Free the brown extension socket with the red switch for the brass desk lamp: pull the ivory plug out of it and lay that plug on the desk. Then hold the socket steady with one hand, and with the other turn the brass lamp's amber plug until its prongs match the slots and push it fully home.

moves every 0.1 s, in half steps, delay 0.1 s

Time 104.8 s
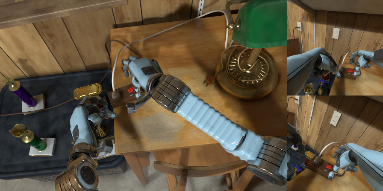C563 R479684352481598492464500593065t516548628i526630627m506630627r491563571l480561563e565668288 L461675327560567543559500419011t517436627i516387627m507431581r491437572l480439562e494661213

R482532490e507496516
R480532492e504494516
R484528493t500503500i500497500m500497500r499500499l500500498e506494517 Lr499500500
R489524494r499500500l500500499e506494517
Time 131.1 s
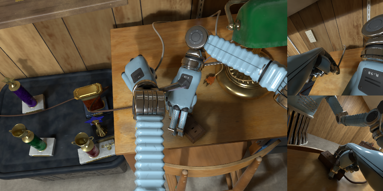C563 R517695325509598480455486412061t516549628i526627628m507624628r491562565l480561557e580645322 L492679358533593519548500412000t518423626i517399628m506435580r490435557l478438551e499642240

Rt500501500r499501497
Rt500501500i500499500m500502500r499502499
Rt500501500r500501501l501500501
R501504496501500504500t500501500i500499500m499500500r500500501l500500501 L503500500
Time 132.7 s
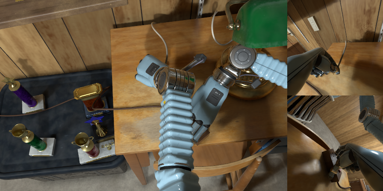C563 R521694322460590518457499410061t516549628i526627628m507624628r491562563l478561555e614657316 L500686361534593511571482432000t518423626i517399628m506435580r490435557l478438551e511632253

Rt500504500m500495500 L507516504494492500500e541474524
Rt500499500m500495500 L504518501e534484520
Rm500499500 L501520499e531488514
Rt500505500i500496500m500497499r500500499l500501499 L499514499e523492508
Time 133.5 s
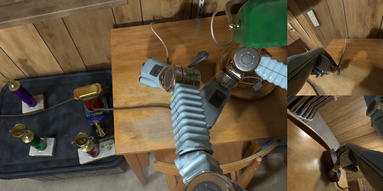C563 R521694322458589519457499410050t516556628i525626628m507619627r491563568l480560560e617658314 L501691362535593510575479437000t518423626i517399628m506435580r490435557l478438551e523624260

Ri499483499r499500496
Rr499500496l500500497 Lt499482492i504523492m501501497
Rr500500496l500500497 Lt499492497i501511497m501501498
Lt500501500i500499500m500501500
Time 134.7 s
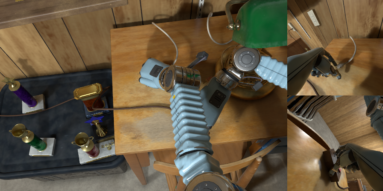C563 R521693322458589519457499410048t516558629i525625628m506619627r490565558l478563551e617658314 L501691362534593510575479437012t517438629i516385627m507433581r491436565l479439557e523624260

Lr500500503
hold
Ll501500501
Lt499502500i500497500r500500501e497500500
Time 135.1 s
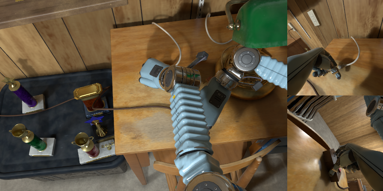C563 R521693322458589519457499410048t516558629i525625628m506619627r490565558l478563551e617658314 L501691362534593510575479437013t517438627i516385627m507430581r491437571l479439562e523624260

L496490496t499505500i500494500
L491478486i500495500
L487474473e413520462
L486470466e416504462
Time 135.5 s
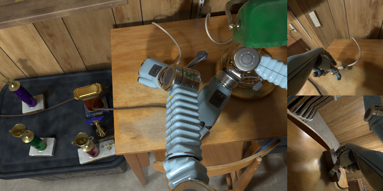C563 R521693322458589519457499410048t516557629i525625628m506619627r490565558l478563551e617658314 L500688360534593511575480437019t517441627i516380627m507431582r491437572l479440563e516627257

L487474465500506500500t499508500i500493500e425500459
L487478465504516501500e430508457
R500498500500496500500 L487482462507522504500e430514445
R500498500500490500500 L487482456509528506500t499504500
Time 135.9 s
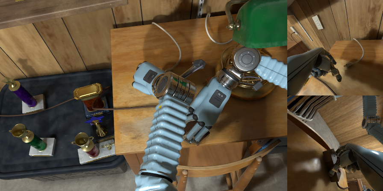C563 R521693322458589519458499409048t516557629i525625628m506619627r490565558l478563551e617658314 L497683353533594511571483431027t517446628i516374627m507432582r491437572l479440563e499629248

R501498499501480499500 L488484452511532506500
R501498499501470499500 L486482452511532506500
R500498500500466500500 L486484452510530507500
R500498500500468500500 L487484456510528507500
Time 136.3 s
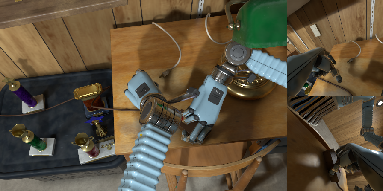C563 R521693321455589513471500404048t516557629i526625628m506619627r490565558l478563551e611656317 L494680344530595511556492418030t516449628i516373627m507432582r491437572l479440563e484632233

R501498499500474500500 L491486463509526506500
R501500499500482500500 L493488470506520503500
R500502500500490500500 L496494482504512501500
R500500500
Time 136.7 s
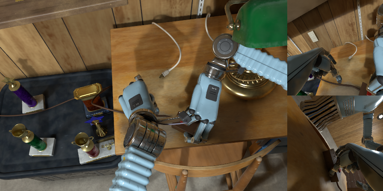C563 R521693321453588503492499400048t516557629i526625628m506619627r490565558l478563551e603654320 L491677335528595512540500408030t516449628i516373627m507432582r491437572l479440563e476631221

hold
hold
L500498500
hold
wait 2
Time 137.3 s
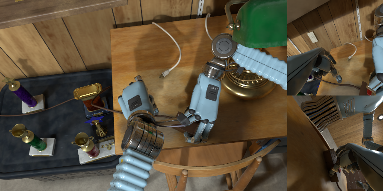C563 R521693321453588503492499400048t516557629i526625628m506619627r490565558l478563551e603654320 L492677335528595512539501408030t516449628i516373627m507432582r491437572l479440563e475631220

L501498499
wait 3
Lt500502500i500498500m500499501
Lt499508501i502490501m500496511
Lt500512502i505481501m499476535
Lt500522500i506477500m498434544
L500498500t500522497i507483499m501424529
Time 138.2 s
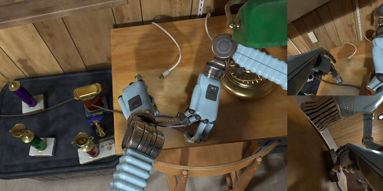C563 R521693321453588503492499400048t516557629i526625628m506619627r490565558l478563551e603654320 L492677335528595512539501408046t516456629i518362629m506425599r491437572l479440563e475631220

Lt500517497m502444507
Lm502474497
Lt500503499
Lm500497499
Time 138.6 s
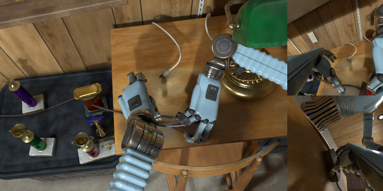C563 R521693321453588503492499400048t516557629i526625628m506619627r490565558l478563551e603654320 L491677335528595512539501408108t516476627i525345628m507348628r491437572l479440563e475631220

hold
Lt500499500
Lt500497501i500503500m500504500
L503502497500506500500t500483502i500512500m500512500
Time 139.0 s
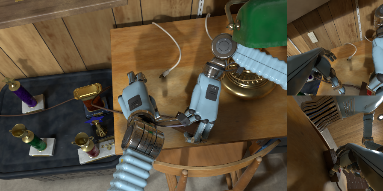C563 R521693321453588503492499400048t516557629i526625628m506619627r490565558l478563551e603654320 L491677335528595512539501408108t516478627i525345628m507345627r491437572l479440563e475631220

L507504496500514500500t500487500m500512500
L511506494500522500500t500491499i500511499m500512500
L518508493500530500500t500492500i500511500m500512500e490474499
L518510493500534500500t500494500i500512500m500512500
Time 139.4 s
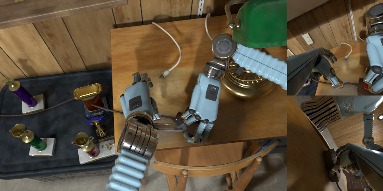C563 R521693321453588503492499400048t516557629i526625628m506619627r490565558l478563551e603654320 L494678334529595508526500403087t516463628i525360627m507361627r491437572l479440563e474630219

L517508491499534499500t500494498i500512500m500511500
L517510491499534499500t500495499i500505500m500505500
L518508493500534500500t500491500i500503500m500503500
L521510493500534500500t500496500i500503500m500503500r500500499l501500499
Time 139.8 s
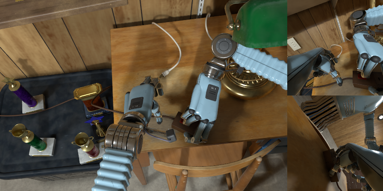C563 R521693321453588503492499400048t516557629i526625628m506619627r490565558l478563551e603653320 L498680332530595500500500400068t516456628i525372627m507372627r491437572l479440563e473625221

L521510493500534500500i500502500m500501500r499500500l501500500
L520510491500534500500t500496500i500503500m500503500
L520510491500536500500t500489500i500506500m500506499r500500497l500500497
L520510494500534500500t500499500i501500500m499500500r500499500l501500500
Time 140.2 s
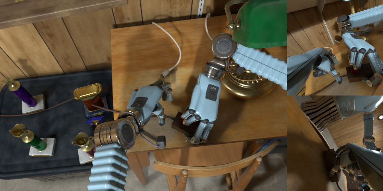C563 R521693321453588503492499400048t516557629i526625628m506619627r490565558l478563551e603653320 L502683330529595492473500404058t516450628i525376627m507376627r490437571l479440563e477630224

L518512493500532500500t500501500i500497500m500497500r500500501l501500501
L520518491500524500500i500496500
L523522489500512500500
L524528487500506500500
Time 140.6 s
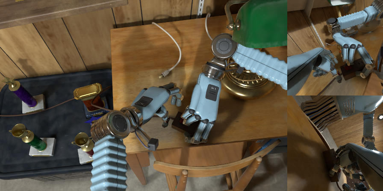C563 R521693321453588503492499400048t516557629i526625628m506619627r490565558l478563551e603653320 L506685328528595486455500411057t516448628i526375627m507374627r491437572l479440563e482633230

L523534489
L518532490t500499500i500501500
L513522493e497506492
L507512496e496500496
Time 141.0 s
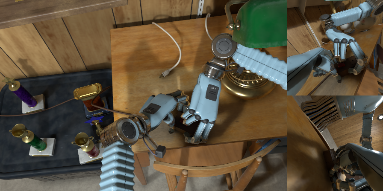C563 R521693321453588503492499400048t516557629i526625628m506619627r490565558l478563551e603653320 L511692326527595485452500412058t516448628i526374627m507374627r491437572l479440563e484637228

Lt500499500e500502497
Rt500518497m500485497l501500500 L503504497
Lt499500500m500504500
Lt500501500m500505500
Lm500505500
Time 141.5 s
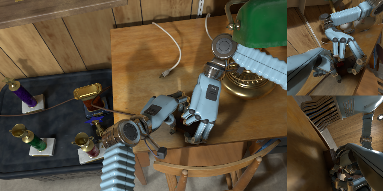C563 R521693321453588502492499400049t516557628i526625628m507619628r490565558l478563551e603654320 L511693326527595486453500412057t516448628i525374627m507375627r491437572l479440563e483637228

Lm500505500
Lm500505500
Lt500498500i500502500m500501500
Lt500496500i500503500r500500498l501500498
Lr500500497
Lm500502500r500500497l501500497
hold
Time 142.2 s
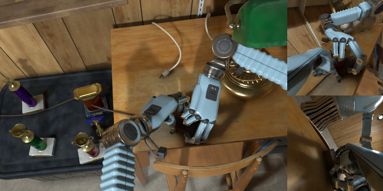C563 R521693321453588502492499400049t516557628i526626628m507619628r490565558l478563551e603654320 L511693326527595486453501412053t516447628i525376627m507380627r491437570l479440561e483637228

hold
Rt500511499i499490499m500491498 Lr500500499
Rt500502500i500498500m500498500
Rt500498500i500502500m500501500l500500501
Rt500496500i500503500m500503500l500500501
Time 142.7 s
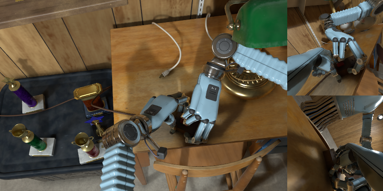C563 R521693321453588502492499400051t517556628i525627628m507620628r490565558l478563551e603654320 L511693326527595486453500412053t516447628i525376627m507380627r491438568l480440559e483637228

Rt499497500l500500499
Rl501500499
hold
R500500500
R504498496500502500500t498495500i500502500m500506500r500500502l501498503
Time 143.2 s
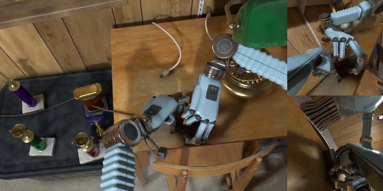C563 R521693321453588503492499400055t517555628i525630628m507623628r490565558l478563551e603654320 L511693326527595486453500412053t516447628i525376627m507380627r491438568l480440559e483637228

R514492486501508501500t498494500r501498509l500499504
R525486477503514503500t499494500i500501500r501499506l500500505
R538476467503522506500t500498500i500497500r501497506l500500503
R541474464501530507500t501503500i500496500m500495500r500500507l502499508
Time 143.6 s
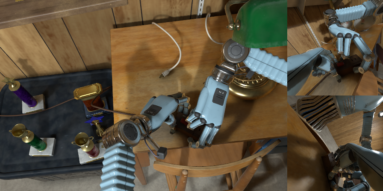C563 R524692318453588507486500401065t515549628i525631628m507628628r491563564l478562555e610655318 L512693325527595486452500412052t516447628i525377627m507380627r491438568l480440559e483637228

R531478474497532506500t501503500i500495500
R520484491493532504500t500503500i500495500m500495500
R511490508489532503500t500503500i500495500l501500501
R509494517487532502500
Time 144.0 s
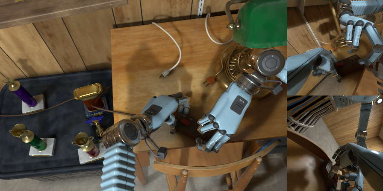C563 R531686314453586519459498409056t516551628i525625628m507623628r491563571l479561563e628658311 L512693325527595485452500412052t516447628i525377627m507380627r491438568l480440559e483637228

R507496521489532500500t500503500
R509496525489534500500t500503499m500500499
R510498530489534500500t500500499i500498500m500498500
R513498532489532500500t500501500i500500499m500500499
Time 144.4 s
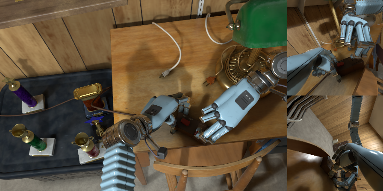C563 R534685319458588522437490423051t516555628i525622628m507622627r491563571l480561563e635659306 L512693325527595485452500412052t516446628i525377627m507379627r491438568l480440559e483637228

R514498534489532500500t500501500i500501500m500501500
R514500534489534500500i500501500m500501500
R513500535489534500500
R510498535490534501500
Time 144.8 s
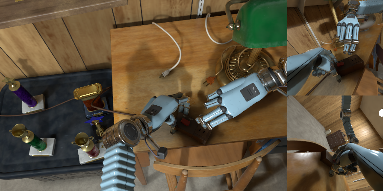C563 R537685327464590524420483443050t516556628i525623627m507622627r491563571l480561563e641660301 L512693325527595485452500412052t516446628i525377627m507379627r491438568l480440559e483637228

R512498534490534501500
R510498532489532500500t500505500i500495500m500495500
R506498531487532499500
R504498530487532499500i500495500m500495500
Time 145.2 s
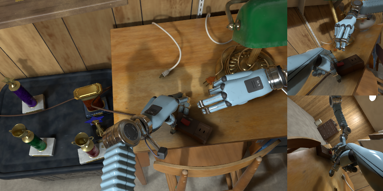C563 R539685335470592524408479467045t516558628i525620627m507619627r491563571l480561563e645660297 L512693325527595485452500412052t516446628i525377627m507379627r491438568l480440559e483637228

R503498525487532499500i500498500m500498500
R503498523487532499500
R502498524489534497500t500502500i500498500m500498500r499500499l500500499
R502498524489534497500t500500499i500499500m500499500r499500500l501500500 L499504499500498500500
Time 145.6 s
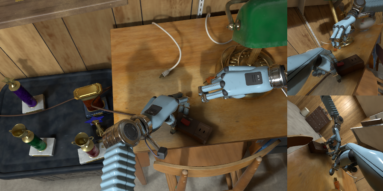C563 R540685341477595521403478494040t516561628i525617627m507617627r491563571l480561563e646661294 L512693325527595485452500412052t516446628i525377627m507379627r491438568l480440559e483637228

R502500527486532497500t500501500i500498500m500498500l501500500 L494502497500492500500
R500500525486532497500i500501500m500501500 L487502496500486500500
R500498525487532496500t500501500i500501500 L483502494500480500500
R500498525489532497500 L479502493500476500500
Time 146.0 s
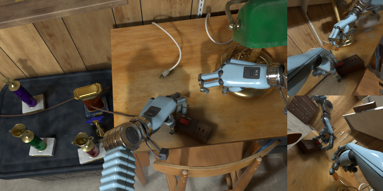C563 R541685346484598515404482521037t516562628i525616627m507616627r490563571l480561562e645663293 L510693325528595487459500409052t516446628i525377627m507379627r491438568l480440559e482637226

R499498524487532499500 L477502492500474500500
R499500524486532497500 L477502492500472500500t501497500i500502500m499505499
R499500527487532496500 L477502492501472501500
R500500525487532496500 L480502492500474500500
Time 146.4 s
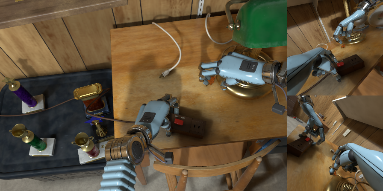C563 R541685352489599508412487546038t516562627i525616627m507616627r490563571l480561562e639667292 L506693324530595493478500402051t516446628i525378627m507379627r491438568l480440559e477636219

R500500525487532496500 L482502493500476500500t500496500i500502500m500506499r499499498l500500499
R500500525487532496500 L483502494500480500500t499495500i500503500m500507499e487480487
R499500524487532496500 L489502494500484500500
R500500523489530497500 L491504494500490500500
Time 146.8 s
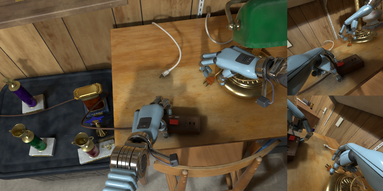C563 R541685358493600499426495567038t516562627i525616627m507616627r490563571l480561562e631670293 L502693323531595499494500400049t516445628i526379627m507380627r490437567l479439559e473632215

R500500520490524499500 L494504497500496500500t500494500m500507499r500500499l501500499
R499500513493516499500
hold
L499504499
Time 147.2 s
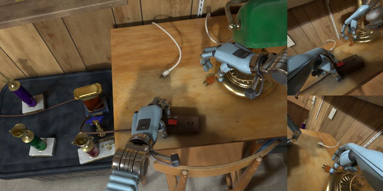C563 R541685361493600494437500578038t516562627i525616627m507616627r490563571l480561562e624672295 L502693323531595500497500400049t516445628i526379627m507380627r491437566l479439558e473631214

R500500500
hold
R500506500 Lt500494500i499503500m500508499r500499499l501500499
R500520500
R499532501500502500500i500499500m500499500
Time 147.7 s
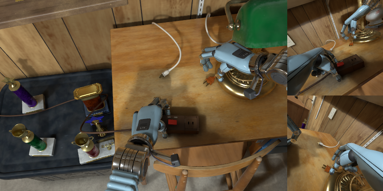C563 R541685361493600494438501578038t516562627i525616627m507616627r490563571l480561562e624672295 L502693323531595500497500400049t516444628i525379627m507380627r491437566l479439558e473631214

R499534501t500502500i500498500m500498500r500500498l500500499 Lt500493500i500504500m499509499r499500499
R500532500t499500500i500499500m500499500r500501500l501500500
R500530500r500500501 Lt500491499i500505500m499510498r500500499l501500499
R500524500r500500501l501500501
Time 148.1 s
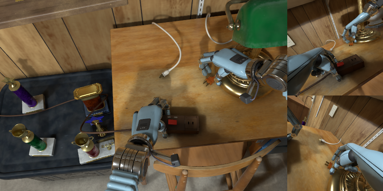C563 R541693361493600494438501579036t516563627i525615627m507615627r490563571l479561562e624674292 L502693323531595500497501400048t516444628i525380627m507380627r490437565l479439557e473631214

R501512499
R501504499 Lt501490500i499506500m500511498r499499498l501499499
Rt501500500
Lt501489500m500512498l500500499
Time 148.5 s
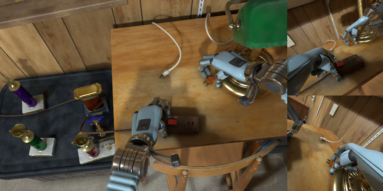C563 R541695361493600494438500579036t516562627i525615627m507615627r491563572l480561563e624674290 L502693323531595500497501400047t516443628i525380627m507380627r490437563l479438555e473632214

Rt500504499i500495500m500495500
Lt500488499i500507500r500500499l501500499
Rt500504499i500495500m500495500
Rt500505502i500495500m500495501 Lt500487498i499508499m499513497r500499498l501500499
Rt500505500i500495500
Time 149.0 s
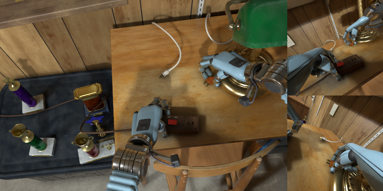C563 R541696361493600494438500579027t516567626i525610627m507610627r491563572l480561563e624674290 L502693323531595500497501400047t516443628i526380627m507380627r491437562l479438555e473632214

Rt500505499i500495500m500495501
Rt500501500i500501500m500495500 Lt501485499i500509499m500514497l501500499
Rt500499501i500501500m500495500
Rm500495501
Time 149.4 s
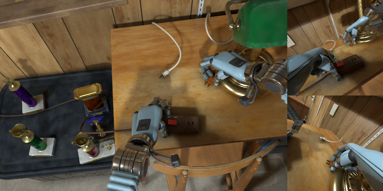C563 R541696361493600494438500579019t516571628i526608628m507604627r491563572l480561563e624674290 L502693323531595500497501400047t516443628i526380627m507380627r491436561l479438554e473632214

Rm500495501 Lt501484499i499510499m499516497r499499499l500500499
Rt500502500i500498500m500499500
Rt501511497i499493498m500496497r500500497l501500497 Lt501483498i499511499r500500498l500500498
Rt501520494i498489497m499492496r500499496
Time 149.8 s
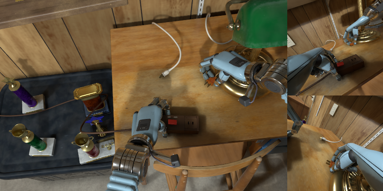C563 R541695361493600494438501579018t516570628i526607628m507601628r491563572l480561563e624674291 L502693323531595500497501400046t516442628i526380627m507380627r490436560l478438553e473632214

Rt502522492i498488497m499490496r500500496l501500496 Lt501482498i499512499m500517496r500500499l501499499
Rr500500496l501500496
Rt503519490i499487497m499489497r500500496
Rr500500496l500500497
